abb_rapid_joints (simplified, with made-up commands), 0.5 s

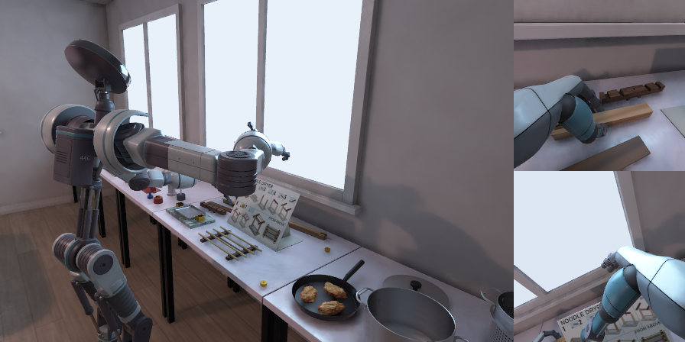R joints 130 98 -118 128 -135 41 -64, 616 -439 1238, 59 58 -56, 70 -71 0, 119, tips 22 -21 148, 30 137 149, 6 137 151. L joints 59 9 -39 50 60 -47 7, 883 -42 829, -14 -50 -86, -97 25 1, 24, tips 22 -37 152, 30 -81 154, 6 -82 154. Torso joints 547. Base. Camera -743 -1215 1577, 82 51 -26, 53 -85 3
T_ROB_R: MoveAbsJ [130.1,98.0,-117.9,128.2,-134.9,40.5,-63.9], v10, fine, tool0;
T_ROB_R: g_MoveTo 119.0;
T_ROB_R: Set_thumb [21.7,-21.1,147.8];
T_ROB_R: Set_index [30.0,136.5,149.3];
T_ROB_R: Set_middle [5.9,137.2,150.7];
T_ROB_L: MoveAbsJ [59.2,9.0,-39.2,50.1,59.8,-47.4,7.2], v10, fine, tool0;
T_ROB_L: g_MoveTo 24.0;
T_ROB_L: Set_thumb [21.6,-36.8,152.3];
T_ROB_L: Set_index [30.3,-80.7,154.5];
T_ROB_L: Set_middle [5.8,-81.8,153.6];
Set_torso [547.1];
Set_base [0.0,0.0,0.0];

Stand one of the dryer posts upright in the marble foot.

T_ROB_R: MoveAbsJ [130.1,98.0,-118.0,128.3,-135.0,40.5,-63.8], v10, fine, tool0;
T_ROB_R: g_MoveTo 118.4;
T_ROB_R: Set_thumb [21.5,-21.4,147.9];
T_ROB_R: Set_index [29.9,137.3,149.2];
T_ROB_L: MoveAbsJ [58.3,12.5,-40.3,58.9,58.6,-47.8,10.0], v100, fine, tool0;
T_ROB_L: g_MoveTo 8.9;
T_ROB_L: Set_thumb [24.7,-64.6,142.6];
T_ROB_L: Set_index [29.1,-59.1,147.6];
T_ROB_L: Set_middle [5.9,-71.1,150.9];
Set_base [0.0,0.1,0.0];
